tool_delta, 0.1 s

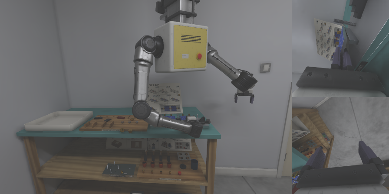R 781 290 1085, -1 100 0, 93 1 -37, 94. L 281 359 901, 9 5 99, 0 100 -5, 6. Base. Camera 1228, -1 20 98, 100 4 0

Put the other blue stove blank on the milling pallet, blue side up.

R500500500500500500500 L499500501500500500515 B500500500
